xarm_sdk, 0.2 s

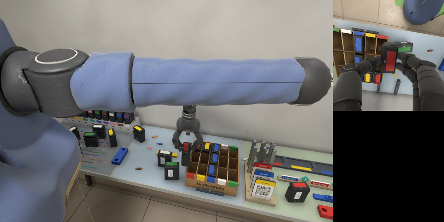R 449 -558 221, 1 1 -100, 15 99 1, 37, tips 0 -29 176, 15 30 178, -15 30 178. Base. Camera -378 -493 923, 86 4 -51, 3 -100 -1
arm.set_servo_cartesian([449.2, -558.3, 221.1, 179.4, 0.2, 171.5])
arm.set_gripper_position(206)
arm.move_thumb(0.0, -29.4, 176.3)
arm.move_index(15.2, 30.1, 178.1)
arm.move_middle(-15.2, 29.8, 178.0)
base.move(0.0, 0.0, 0.0)

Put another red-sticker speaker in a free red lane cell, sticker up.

arm.set_servo_cartesian([442.6, -589.8, 221.6, 179.8, 0.2, 167.2])
arm.set_gripper_position(125)
arm.move_thumb(0.0, -18.2, 173.2)
arm.move_index(15.2, 19.9, 174.9)
arm.move_middle(-15.2, 20.3, 175.4)
